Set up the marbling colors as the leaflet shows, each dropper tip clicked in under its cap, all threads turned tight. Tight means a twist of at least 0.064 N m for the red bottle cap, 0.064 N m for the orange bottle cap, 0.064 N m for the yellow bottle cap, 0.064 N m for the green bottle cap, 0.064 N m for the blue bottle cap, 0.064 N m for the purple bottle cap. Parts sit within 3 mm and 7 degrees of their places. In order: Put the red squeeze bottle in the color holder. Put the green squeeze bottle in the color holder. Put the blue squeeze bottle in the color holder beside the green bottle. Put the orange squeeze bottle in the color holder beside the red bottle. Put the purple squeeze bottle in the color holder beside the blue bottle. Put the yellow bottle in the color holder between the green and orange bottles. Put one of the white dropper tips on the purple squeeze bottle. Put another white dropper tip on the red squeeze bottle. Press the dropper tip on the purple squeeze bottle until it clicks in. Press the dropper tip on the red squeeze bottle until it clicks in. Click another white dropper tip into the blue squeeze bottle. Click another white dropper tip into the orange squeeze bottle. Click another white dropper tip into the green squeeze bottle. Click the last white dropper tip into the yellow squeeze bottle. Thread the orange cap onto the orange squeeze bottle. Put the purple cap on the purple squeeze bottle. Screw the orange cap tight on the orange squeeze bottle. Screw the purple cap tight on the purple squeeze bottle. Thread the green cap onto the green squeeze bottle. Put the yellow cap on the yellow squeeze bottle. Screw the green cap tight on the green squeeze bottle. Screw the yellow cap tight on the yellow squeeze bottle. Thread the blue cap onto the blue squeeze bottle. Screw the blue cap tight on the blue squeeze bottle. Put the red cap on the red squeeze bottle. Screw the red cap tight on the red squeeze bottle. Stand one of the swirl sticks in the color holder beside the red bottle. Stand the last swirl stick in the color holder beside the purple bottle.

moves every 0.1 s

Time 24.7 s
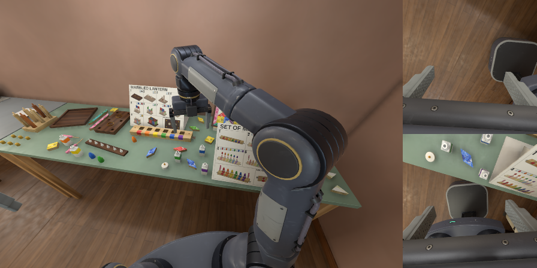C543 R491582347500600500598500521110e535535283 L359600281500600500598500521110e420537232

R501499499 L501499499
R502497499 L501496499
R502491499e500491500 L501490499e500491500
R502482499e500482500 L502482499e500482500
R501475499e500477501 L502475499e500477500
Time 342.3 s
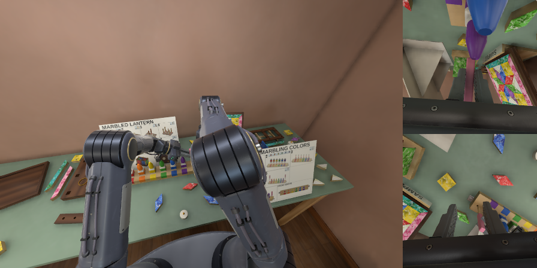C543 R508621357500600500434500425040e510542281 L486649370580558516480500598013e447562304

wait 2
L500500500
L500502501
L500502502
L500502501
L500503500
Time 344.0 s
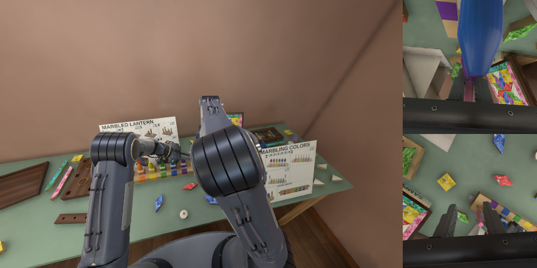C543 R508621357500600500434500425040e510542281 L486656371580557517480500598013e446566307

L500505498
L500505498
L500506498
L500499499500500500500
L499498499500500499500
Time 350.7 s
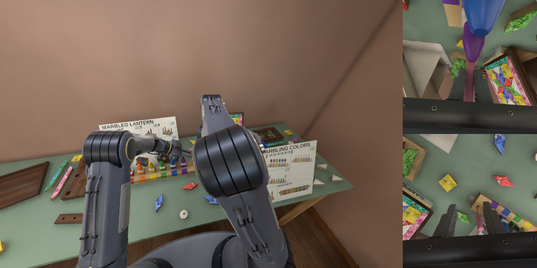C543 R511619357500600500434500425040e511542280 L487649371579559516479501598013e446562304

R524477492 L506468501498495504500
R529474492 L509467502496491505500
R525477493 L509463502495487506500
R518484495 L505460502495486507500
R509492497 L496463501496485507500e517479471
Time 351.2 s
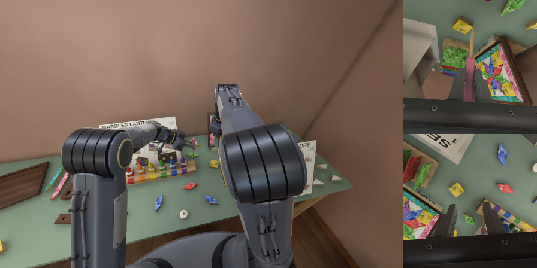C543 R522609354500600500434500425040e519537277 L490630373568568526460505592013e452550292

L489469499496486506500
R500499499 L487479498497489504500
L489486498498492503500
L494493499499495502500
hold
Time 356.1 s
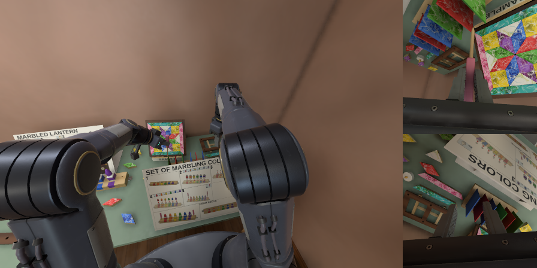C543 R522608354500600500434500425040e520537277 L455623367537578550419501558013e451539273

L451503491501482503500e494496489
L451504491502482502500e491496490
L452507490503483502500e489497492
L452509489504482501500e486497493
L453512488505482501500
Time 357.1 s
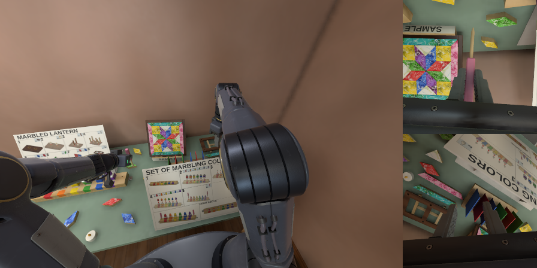C543 R522608354500600500434500425040e520537277 L407637356499568573400497501013e429538266

L468520487506488499500e503508523
L467520488507488499500e508511533
L465520488508488499500
L472517490507490500500
L482511492505494500500
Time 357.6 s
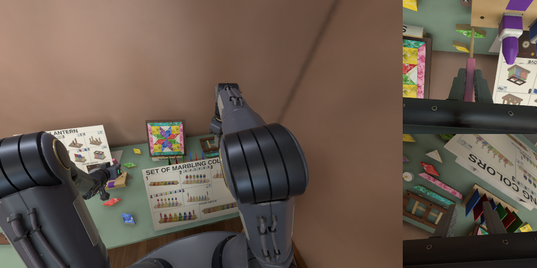C543 R522608354500600500434500425040e520537276 L391648351485559579402500482013e431544280

L492505495502497500500
hold
hold
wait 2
L501499500
L502498501
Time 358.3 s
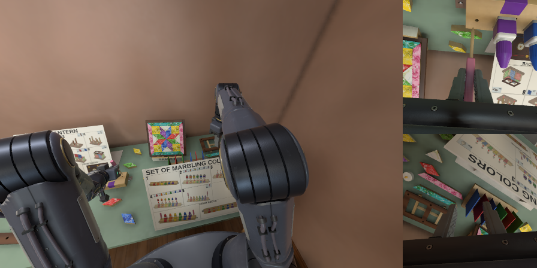C543 R522608354500600500434500425040e520537277 L389649350484559579402500480013e430545282

hold
hold
hold
L500500499
L499501498
L498502498499500500500
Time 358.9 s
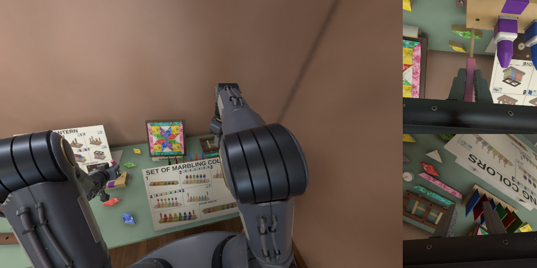C543 R522608354500600500434500425040e520537277 L389649351484559579402500480013e430546283

L497502498498500500500
L497503498
L498504498
L499504499
L500504499
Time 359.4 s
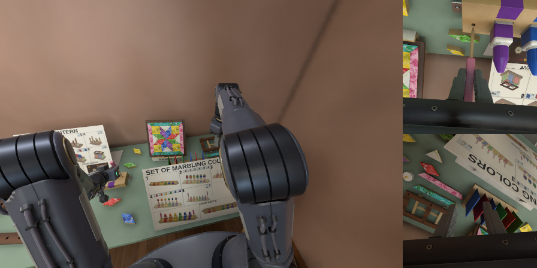C543 R522608354500600500434500425040e520537277 L388651350484560578402500480013e429547284

L501504499
L501505499
L501505499
L501504499
L501504499
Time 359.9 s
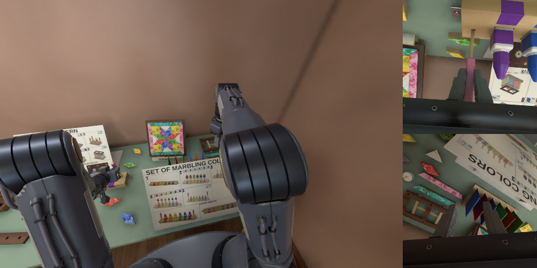C543 R522608354500600500434500425040e520537276 L388654350484560578402500480013e429549287

L501505499
L502505499
L502504499
L502504498
L502505498
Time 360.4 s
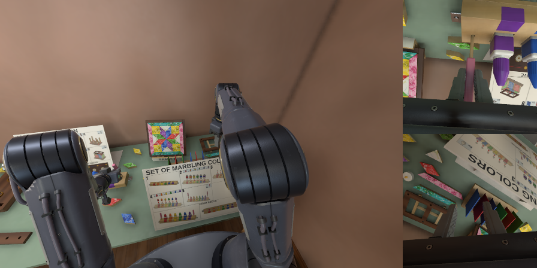C543 R522608354500600500434500425040e520537276 L388656350484560578402500480013e429551290

L502505499500500501500
L502505499
L502504499
L502505499
L502505499
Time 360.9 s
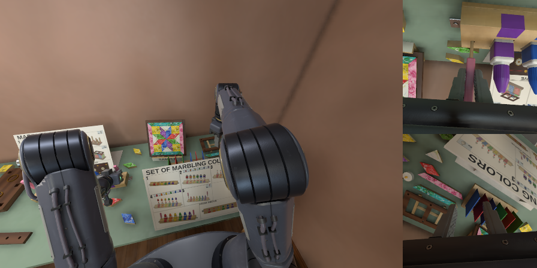C543 R522608354500600500434500425040e520537276 L389659350483560578402498480013e430553293

L501499499500500500500
hold
hold
hold
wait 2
L502499499500501499500
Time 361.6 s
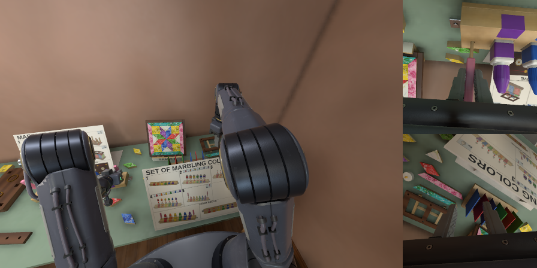C543 R522608354500600500434500425040e520537276 L389659350483560578402498480013e430553293

hold
L502499499500500499517
hold
hold
hold
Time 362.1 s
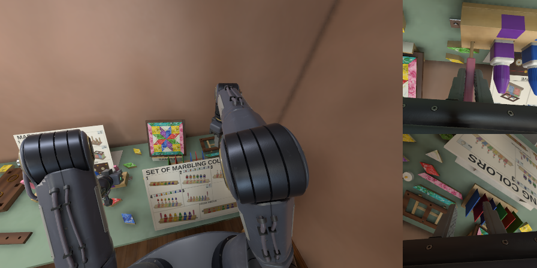C543 R522608354500600500434500425040e520537276 L389659350483560578402499480020e430553293

L501499499
hold
hold
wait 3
L500499499
L499499498
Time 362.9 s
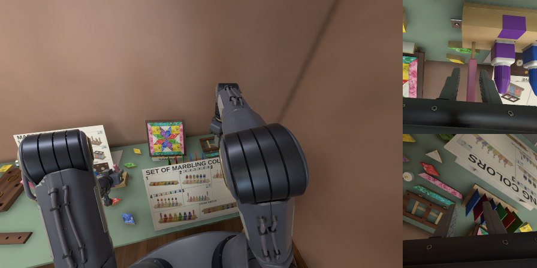C543 R522608354500600500434500425040e520537276 L389659350484560578402499480030e430553293

hold
hold
hold
L504491489
L506483479499500500530
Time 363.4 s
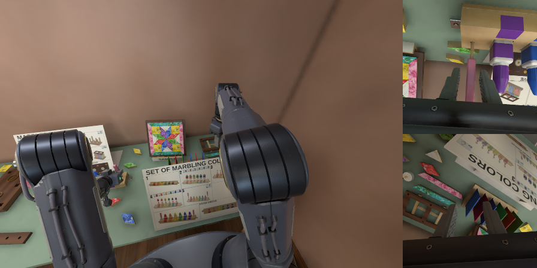C543 R522608354500600500434500425040e520537276 L389658348483560578402499480030e429552291

L508481474495501499500
L509484476490501498500
L509489482488500497500
L509494488487500497500
L509498491487501497500
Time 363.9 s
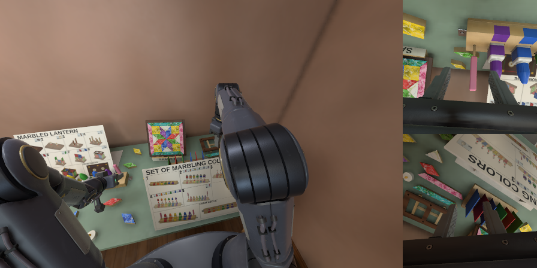C543 R522608354500600500434500425040e520537277 L393651338487572568402500481060e428540271

L508496492488500497500e486493471
L508494493490500498500e495495480
L509494494493500499500e508495492
L511495494493500499500e522496504
L511495493493500499500
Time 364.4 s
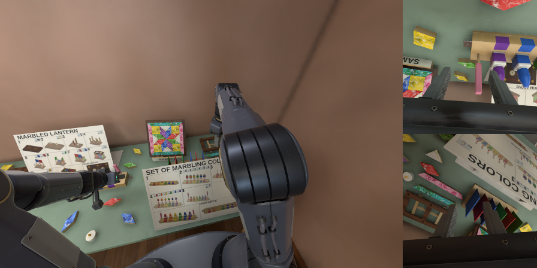C543 R522608354500600500434500425040e520537277 L397649335489583555402500481060e428537263

L511495493492500499500
L510495493493500498500
L510495493493500498500
L515494492490500498500
L526489489483500496500
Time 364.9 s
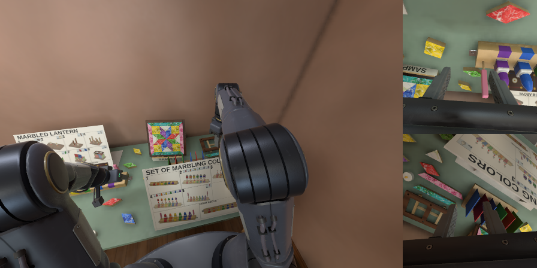C543 R522608354500600500434500425040e520537277 L403646331492590543402500481060e447537268

L534485487476500495500
L532486488475500495500
L525490490477500496500
L518493493482500496500
L511496496488500497500
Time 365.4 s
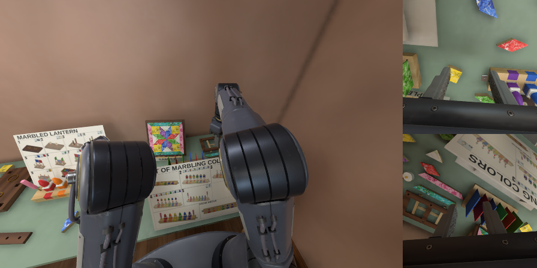C543 R522608354500600500434500425040e520537276 L417640326499600505402499481060e470545278

L505498497
hold
hold
hold
hold
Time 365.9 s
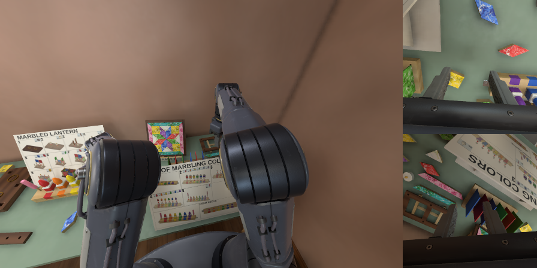C543 R522608354500600500434500425040e520537277 L418640326500600500402500481060e470546279

hold
hold
hold
hold
hold
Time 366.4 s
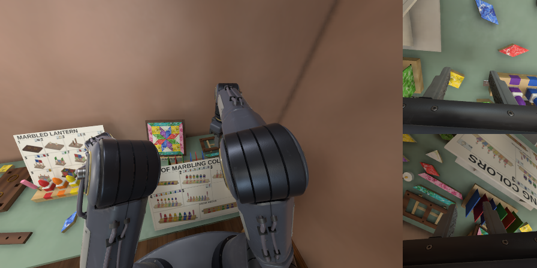C543 R522608354500600500434500425040e520537277 L418640326500600500402500481060e470546279

done
